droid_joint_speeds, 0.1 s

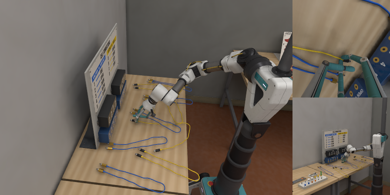R joints 43 45 -66 108 31 -80 73, 629 -247 11, 44 -11 -89, 86 -22 45, 24, tips 0 41 169, 7 1 198, -6 2 198. Torso joints 450. Base. Camera 672 849 1052, -7 -79 -61, -100 6 3

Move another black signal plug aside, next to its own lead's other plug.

[0.26, -0.10, 0.18, -0.23, 0.86, -0.41, -0.30, 0.75, 0.000, 0.000, 0.000, 0.000, 0.000, 0.000, 0.000, 0.000, 0.000, 0.000, 0.000, 0.000, 0.00]
